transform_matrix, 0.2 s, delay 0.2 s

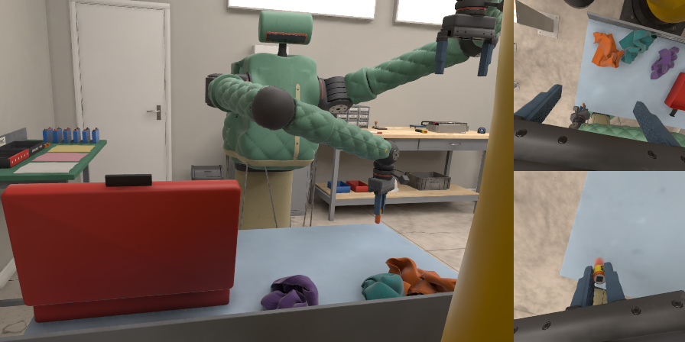R 464 275 79, 0 0 -100, 56 -83 0, 16. L 806 238 552, 0 0 -100, 0 -100 0, 110. Base. Camera 1623 -450 504, -95 23 -22, 22 97 4
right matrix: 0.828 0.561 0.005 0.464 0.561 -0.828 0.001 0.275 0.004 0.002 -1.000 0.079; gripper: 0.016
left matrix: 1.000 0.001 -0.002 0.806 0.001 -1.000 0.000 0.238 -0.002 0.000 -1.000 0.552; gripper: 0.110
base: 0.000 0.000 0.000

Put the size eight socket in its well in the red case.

right matrix: 0.854 0.520 -0.003 0.480 0.520 -0.854 0.002 0.234 -0.001 -0.003 -1.000 0.135; gripper: 0.000
left matrix: 1.000 0.001 -0.003 0.805 0.001 -1.000 0.002 0.237 -0.003 -0.002 -1.000 0.552
